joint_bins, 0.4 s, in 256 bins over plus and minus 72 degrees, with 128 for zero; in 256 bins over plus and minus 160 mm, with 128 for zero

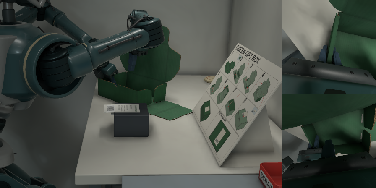R joints 105 14 -97 71 -69 82 -123, 530 -5 126, 0 20 -98, -2 -98 -20, 0. L joints 114 24 -125 108 -110 59 -89, 518 99 27, 50 4 -86, 1 -100 -4, 16. Torso joints 248. Base. Camera -475 -1098 487, 66 68 -30, 72 -69 2

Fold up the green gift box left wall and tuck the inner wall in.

135 144 118 144 131 126 190 95 126 128 127 128 125 126 130 37 129 128 128 128
